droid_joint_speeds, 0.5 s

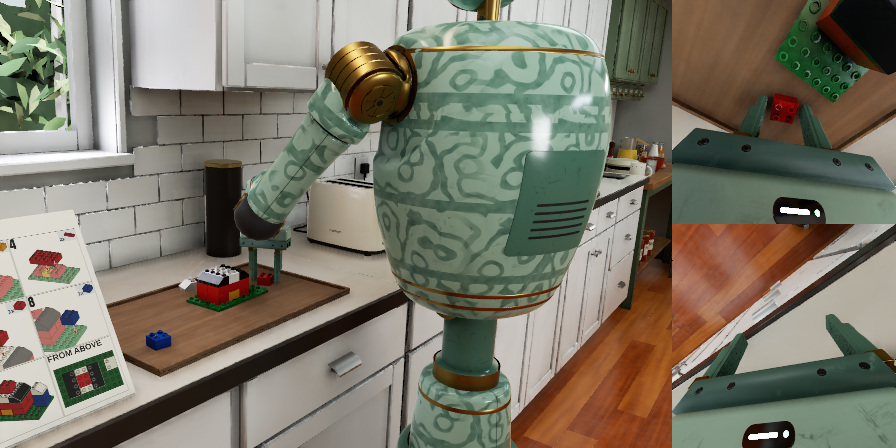R joints 39 -18 49 90 95 128 86, 436 -366 985, 0 0 -100, 0 100 0, 110. L joints 33 22 -37 80 74 -116 27, 467 215 936, 0 0 -100, 66 75 0, 46. Torso joints 503. Base. Camera -778 763 1374, 84 -50 -22, -50 -86 4

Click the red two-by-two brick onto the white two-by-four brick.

[0.00, 0.00, 0.00, 0.00, 0.00, 0.00, 0.00, 0.00, 0.01, 0.00, 0.00, -0.01, 0.01, -0.01, -0.01, 0.81, 0.000, 0.000, 0.000, 0.000]
